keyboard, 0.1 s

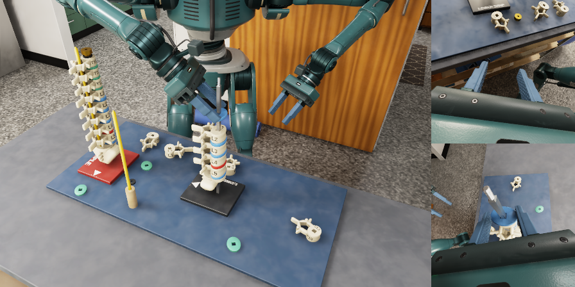R 3 419 659, 70 70 -16, -22 0 -97, 45. L 195 588 896, -61 70 -37, -52 0 85, 55. Base. Camera 701, 0 61 79, 100 0 0

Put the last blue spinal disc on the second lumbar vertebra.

R> d1 f9 x8
